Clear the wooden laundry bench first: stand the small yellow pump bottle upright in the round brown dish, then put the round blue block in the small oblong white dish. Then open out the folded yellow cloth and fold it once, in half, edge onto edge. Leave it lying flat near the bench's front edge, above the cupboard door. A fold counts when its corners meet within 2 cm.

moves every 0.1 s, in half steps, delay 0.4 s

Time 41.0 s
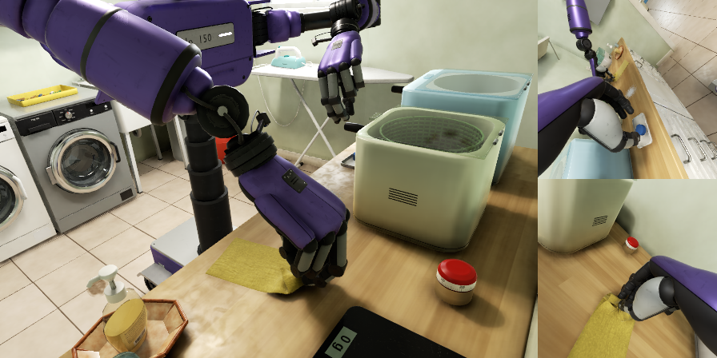C529 R508622382493600504587508452000t529573715i541595719m511592717r482575598l461574589e376483416 L554593531524595480552505586055t526459718i541378720m511377719r483430616l463432605e601531684

Rt498482501i500517500m500520501r500498509l503494509
Rt497473502i499518500m501524502r500497510l502496513
Rt498471504i500520501m500521503
Rt499486502i500509501m500508502r500500503l500500506
Rt500495500m500502500r500500504l501500503
Rt500499500m500499500
Rr500500503
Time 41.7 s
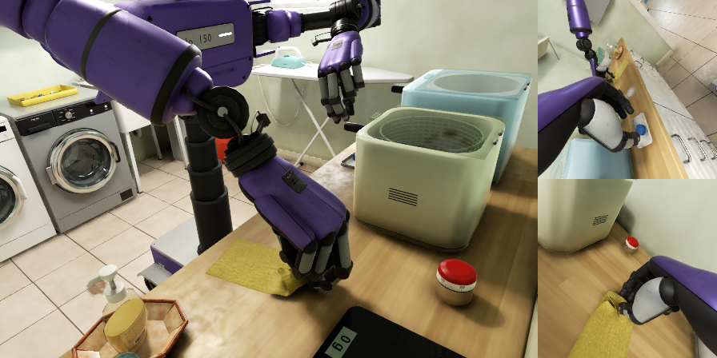C529 R508622382493600504587508452023t527560716i541608719m511609718r482573607l463568598e376483416 L554593531524595480552505586055t526459718i541378720m511377719r483430616l463432605e601531684

Rt500501500r500499503
hold
Rr500499502
Rr500499501
hold
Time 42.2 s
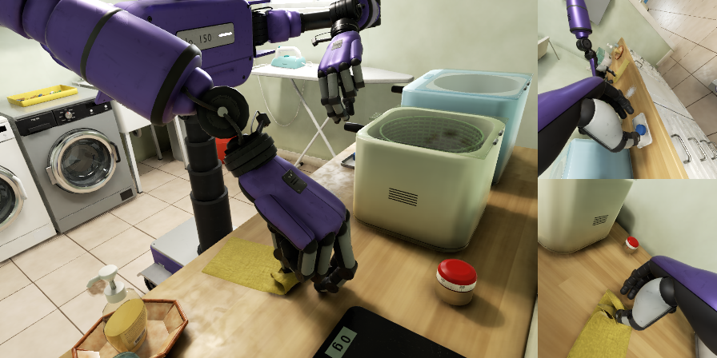C529 R508622382493600504587508452046t526545718i541617720m511617719r482572613l463568604e376483416 L554593531524595480552505586055t526459718i541378720m511377719r483430616l463432605e601531684

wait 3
R499496502
hold
R497496503
hold
hold
R501498498496500494500t500499500i500501500m500501500e519524491
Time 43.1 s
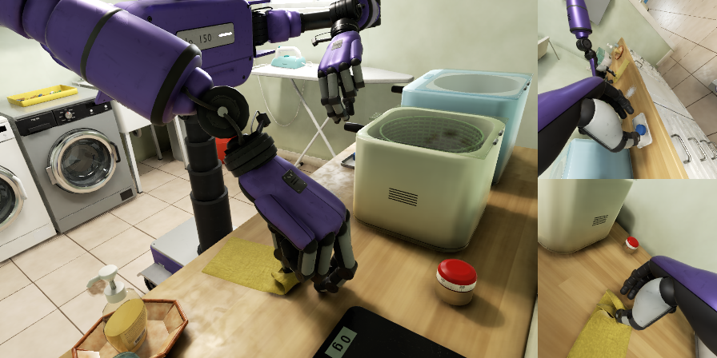C529 R508621382493600504587508452045t526546717i541617720m511617719r483570616l463568604e376483416 L554593531524595480552505586055t526459718i541378720m511377719r483430616l463432605e601531684

R506498496494500489500e510530487
R514496493493500486500e505540483
R523494490492500484500e513540484
R537492485493500486500
R546486478495500491500
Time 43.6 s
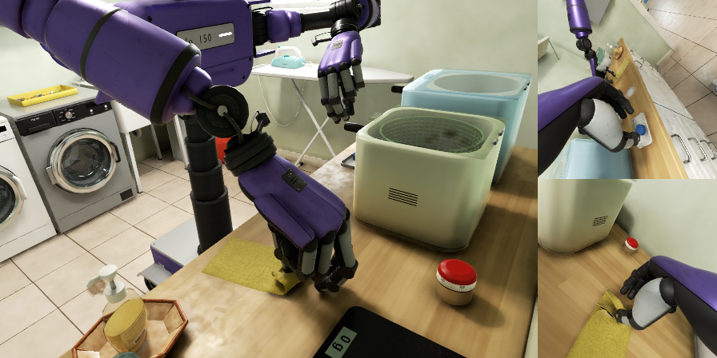C529 R509621382495600502587506452045t526546717i541617720m511617719r483570616l463568604e375483416 L554593531524595480552505586055t526459718i541378720m511377719r483430616l463432605e601531684

R552476474499502497500
R550464473502506501500
R532450485502518505500e565500510
R509444499503528508500e547502506
R490456513502532505500e539494510
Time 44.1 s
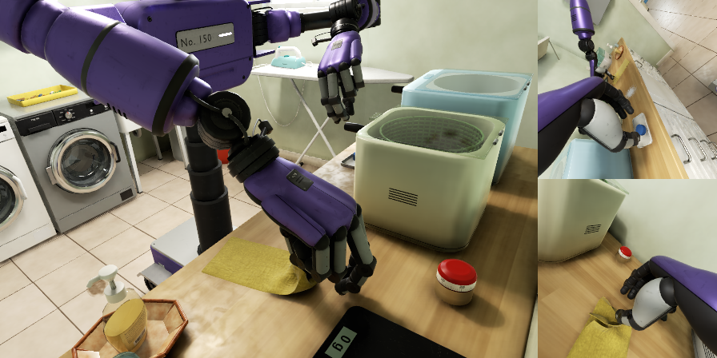C529 R518620377506600496587493452047t526545717i541618720m511618719r483570615l463568604e375488414 L554593531524595480552505586055t526459718i541378720m511377719r483430616l463432605e601531684

R478478521501534503500e532496507
R472496525499534502500e528508501
R470498525499534502500e530508501
R467498528501534503500e532512500
R469498528500534504500e534520497
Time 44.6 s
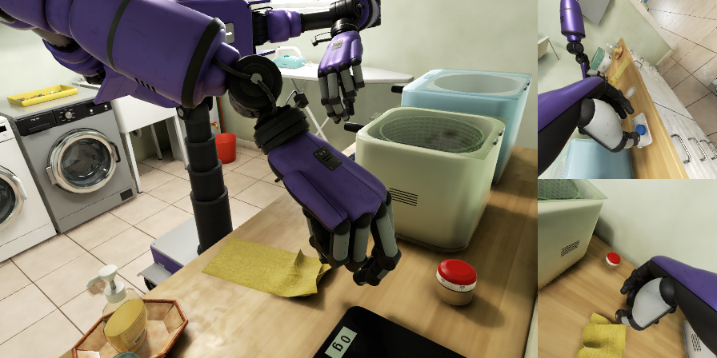C529 R524608374501600500577500436047t526545717i541618720m511618719r483570615l463568604e384484417 L554593531524595480552505586055t526459718i541378720m511377719r483430616l463432605e601531684

R470500526500534504500e543514500
R470502526502532505500e552504506
R469500528502532505500e549512503
R469498528502534505500e546524497
R468500526502534505500e552522500
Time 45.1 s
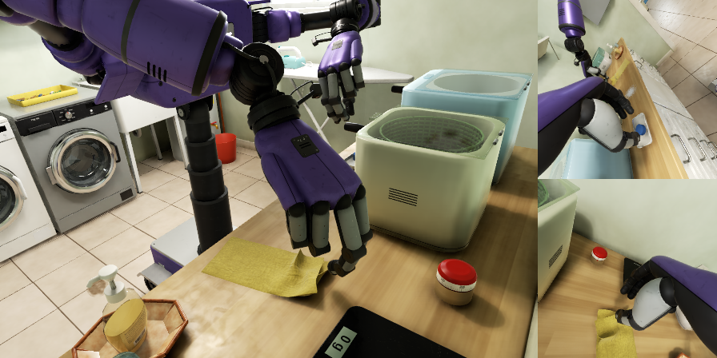C529 R517607380502600499550498413047t526545717i541618720m511618719r483570615l463568604e382483417 L554593531524595480552505586055t526459718i541378720m511377719r483430616l463432605e601531684

R470500526504534506500
R469500528504534506500
R469500528502534505500
R470500526502534505500e555520503
R470500526502534505500e548538494
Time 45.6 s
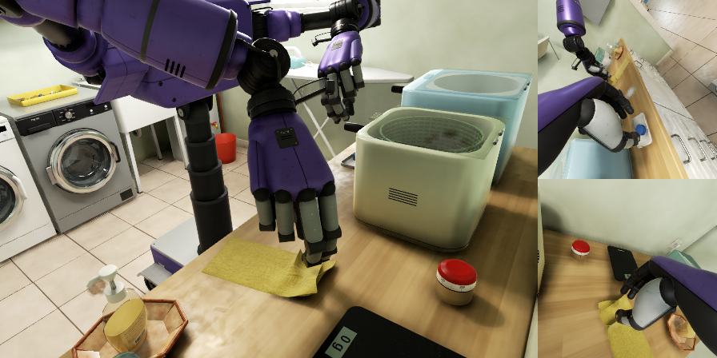C529 R509607387503600498518498402047t526545717i541618720m511618719r483570616l463568604e386483417 L554593531524595480552505586055t526459718i541378720m511377719r483430616l463432605e601532684

R470500526504534506500e551532497
R470500526502534505500e552518504
R472498527502534505500
R472498527502532505500
R476498522503526503500
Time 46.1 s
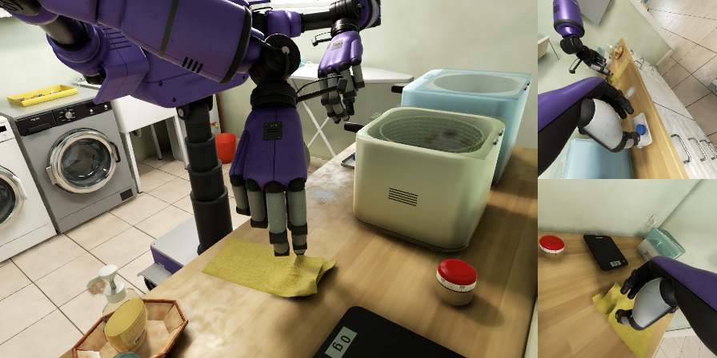C529 R501607394502600499484499401047t526545717i541618720m511618719r483570616l463568604e392484418 L554593531524595480552505586055t526459718i541378720m511377719r483430616l463432605e601532684

R480500518503520503500e536520502
R487500510e533524498
R494500504503502503500
hold
hold
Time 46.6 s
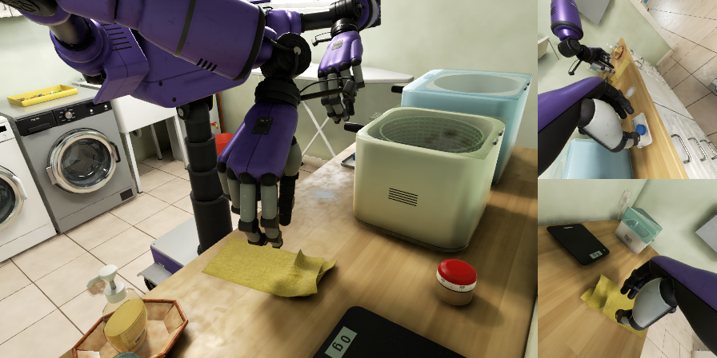C529 R495607400502600498455499411047t526545717i541618720m511618719r483570616l463568604e397484420 L554593531524595480552505586055t526459718i541378720m511377719r483430616l463432605e601531684

R497520503502502501500
R495542502504502500500
R495554502
R495550502
R494540504
